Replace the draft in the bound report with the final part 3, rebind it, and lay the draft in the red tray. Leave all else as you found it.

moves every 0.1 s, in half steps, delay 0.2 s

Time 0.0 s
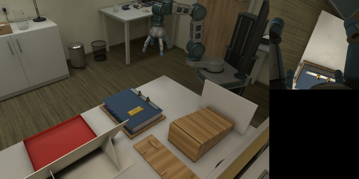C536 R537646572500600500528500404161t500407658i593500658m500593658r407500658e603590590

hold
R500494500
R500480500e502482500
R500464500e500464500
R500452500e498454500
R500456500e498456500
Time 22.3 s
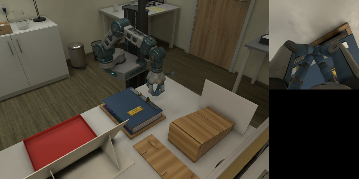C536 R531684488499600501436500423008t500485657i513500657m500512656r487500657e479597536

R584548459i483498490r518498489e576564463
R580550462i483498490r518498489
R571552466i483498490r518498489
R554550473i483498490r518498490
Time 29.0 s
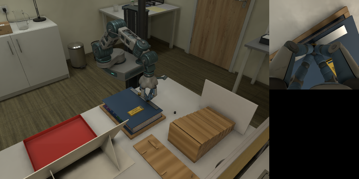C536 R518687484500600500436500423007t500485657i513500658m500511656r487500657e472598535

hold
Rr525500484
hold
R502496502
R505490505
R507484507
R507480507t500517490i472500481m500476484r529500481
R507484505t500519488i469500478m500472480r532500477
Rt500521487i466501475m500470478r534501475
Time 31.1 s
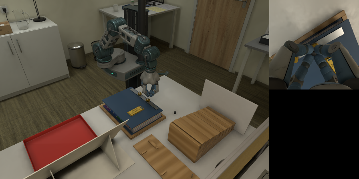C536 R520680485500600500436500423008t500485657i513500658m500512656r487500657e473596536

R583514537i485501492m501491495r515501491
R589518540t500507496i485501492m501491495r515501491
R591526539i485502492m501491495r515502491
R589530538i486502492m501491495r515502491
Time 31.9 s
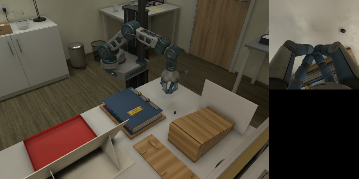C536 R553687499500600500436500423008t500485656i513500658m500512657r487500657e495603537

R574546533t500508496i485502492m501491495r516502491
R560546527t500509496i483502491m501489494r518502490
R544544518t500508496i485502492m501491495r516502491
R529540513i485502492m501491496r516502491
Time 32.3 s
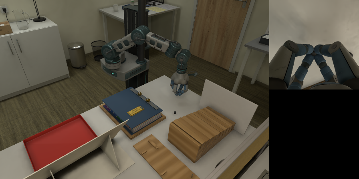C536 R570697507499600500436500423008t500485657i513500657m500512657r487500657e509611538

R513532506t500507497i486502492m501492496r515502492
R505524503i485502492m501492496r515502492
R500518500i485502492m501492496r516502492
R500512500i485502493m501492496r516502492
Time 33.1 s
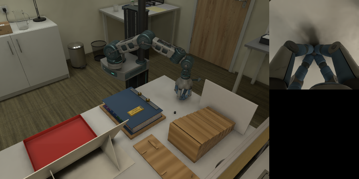C536 R577708510500600500436500423008t500485657i513500658m500512657r487500657e516617539

Ri485502492m501492496r516502491
Ri485502492m501492496r516502491
Ri485502492m501492496r516502491
Rt500504498i492501496m501496498r508501496
Rt500499500i501500500m500499500r501500500
Rt500498500i502500500m500502500r498500500
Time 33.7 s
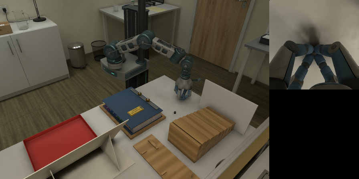C536 R577708510500600500436500423009t500485657i513500658m500512657r487500657e516617539

Rt500496500i504500500m500504500r496500500
Rt500490500i512500500m500512500r488500500
Rt500486500i518500499m500516500r482500499
Rt500490500i519500498m500513500r486500499
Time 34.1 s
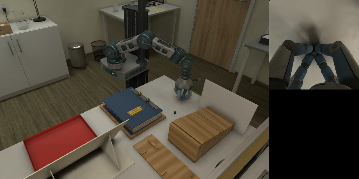C536 R577708510500600500436500423014t500482657i516500658m500515657r484500658e516617539

Ri511500499
Ri501500500r499500500
Ri497500501
R500498500i496500501
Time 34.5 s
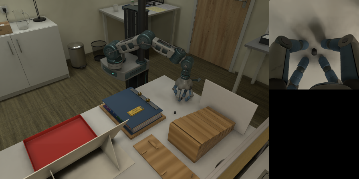C536 R577708510500600500436500423040t500470657i534500657m500529657r469500657e516617539

R500494500
R498486500
R494478499
R481470498
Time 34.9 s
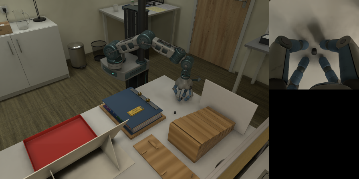C536 R577707510500600500436500423040t500470657i530500658m500530657r470500657e516617539

R465462497500502500500
R444456493500506500500
R422452489500508500500
R410452487500508500500
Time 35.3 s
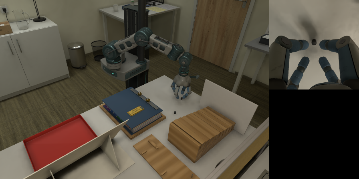C536 R572701509500600500435500424040t500470657i530500658m500530657r470500657e512613539

R404454488500508502500
R402458488502508502500
R400460487502510502500
R397460485502510502500
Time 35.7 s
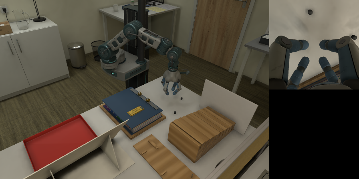C536 R553691506500600499431500428040t500470657i530500658m500530657r470500657e496602541

R400462487500508502500
R400466487500508502500
R397470485500510502500
R400480487502510500500
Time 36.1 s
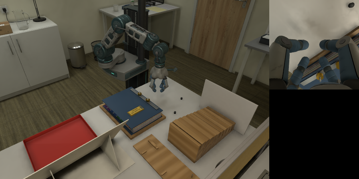C536 R532683503500600499426500432040t500470657i530500658m500530657r470500657e479594543

R406490488502508500500
R420504489500506502500e451496511
R441518491500506502500
R464530495
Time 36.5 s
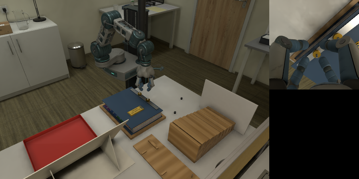C536 R512680501501600500422500437040t500470657i530500658m500530657r470500657e464589547

R483538497
R496538499
R498532500
R500524500
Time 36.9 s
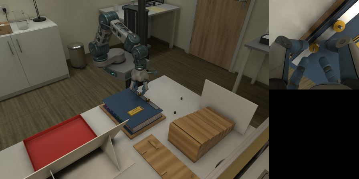C536 R505686500500600500421500439040t500470657i530500658m500530657r470500657e460590547

R500516500
R500510502
R500506500
hold
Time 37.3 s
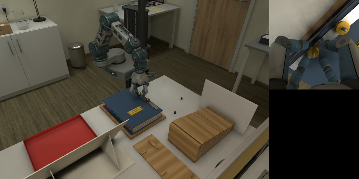C536 R505691500500600500421500439040t500470657i530500658m500530657r470500657e461591546

hold
R500502500500542500500
R500502502500584500500
R500500502500604500500
R500498500500606500500
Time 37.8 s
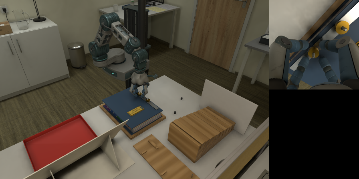C536 R506691500500600500415500447040t500470657i529500657m500530657r470500657e461591546

R500498500500606500500
R500498500500596500500t500505500i494500500m500495500r505500500
R500500500500560500500t500511500i488500500m500489500r511500500
R500500500t500511500i488500500r511500500
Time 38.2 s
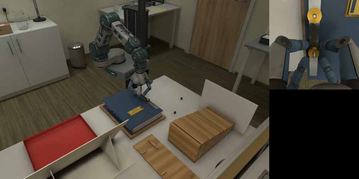C536 R506691500500600500402500520040t500470657i530500658m500530657r470500657e462591546

Rt500505500i494500500m500491500r507500500
R500498500500496500500t500502500i496500500m500496500r505500500
R500500500500494500500t500503499i494500498m500497499r505500498
R500500500500488500500t500509496i486500493m500489494r513500494
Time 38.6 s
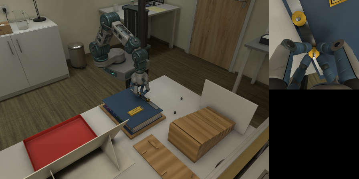C536 R506691500500600500411500545022t500480658i520500658m500520657r479500658e462591545

R500500500500456500500t500514493i479500488m500481489r520500489
R500500500500420500500
R500498500500398500500i479500488m500481489r520500488
R500498500500390500500t500514493i478500488m500480489r522500488e498506500
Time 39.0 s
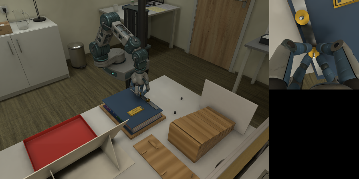C536 R506691500500600500405500532019t500481657i518500658m500519657r480500658e462591545

R500498500500386500500
R498498500500386500500r522500488
R498498500500386500500i478500487
R498498500500386500500
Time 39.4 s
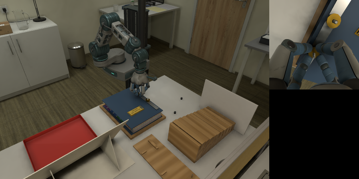C536 R506691500500600500415500447019t500481657i518500657m500519657r481500657e462591546

R498498500500388500500
R498498500500388500500
R498498500500386500500
R500498500500386502500
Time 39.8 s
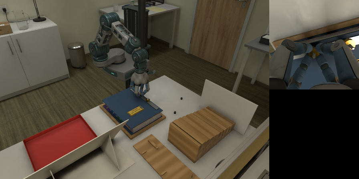C536 R506691500500600500471500404019t500481657i518500657m500519657r481500657e461591546

R500498500500388502500
R500498500500388500500e494510503
R498498498500386500500
R498498498500386500500
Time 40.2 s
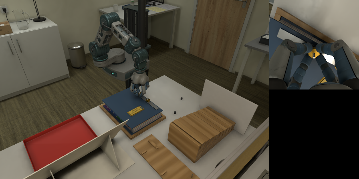C536 R506691500500600500550500413019t500481657i518500657m500519657r481500657e462591546

R500498498500386500500
R500498500500388500500
R500498500498388500500
R500498500498386500500
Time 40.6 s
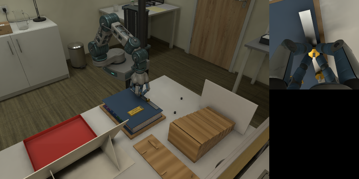C536 R506691500500600500597500477018t500482657i518500657m500519657r481500657e461593546

R500498498500386500500
R500498498500386500500
R500498500500386500500
R500498500498388500500
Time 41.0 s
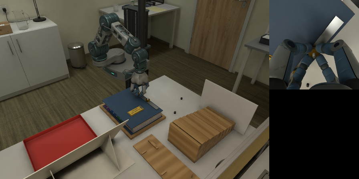C536 R506691500500600500577500564018t500482657i518500657m500519657r481500657e461592546

R500498500498388500500
R500498500500386500500
R500498500500386500500
R500498500500394500500t500510495i483500491m500485492r517500491
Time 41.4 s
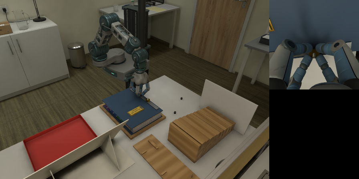C536 R506691500500600500517500599018t500482657i518500657m500519657r481500657e461592546

R500496500500434500500t500503498i494500497m500495497r506500497
R500496500500484500500t500499500i501500500m500501500r499500500
R500496500500544500500t500497500i503500500m500503500r497500500
R500498500500588500500t500495500i505500500m500505500r495500500
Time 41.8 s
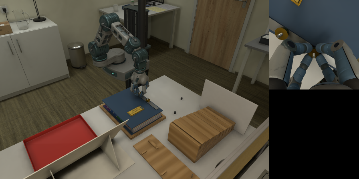C536 R506690500500600500450500586019t500481657i518500657m500519657r480500657e461592546

R500500500500610500500t500493500i508500500m500507500r494500500e496502503
R500500502500616500500t500495500i506500500
R500500502500616500500m500503501
R500500500500616500500i501500500r499500500
